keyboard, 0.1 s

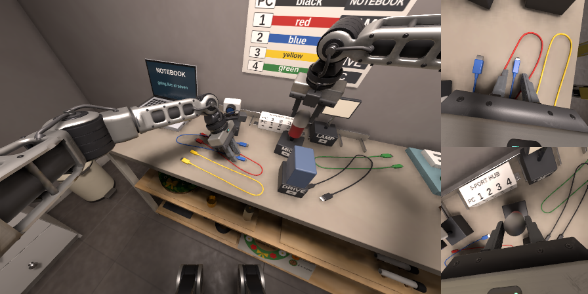R 260 263 393, 14 97 22, 84 0 -54, 44. L 54 406 353, 46 87 -19, -39 0 -92, 28. Base. Head 0 46. Camera 422, 0 72 70, 100 0 0

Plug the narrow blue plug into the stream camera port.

R> d1 x10 L> d3 s2
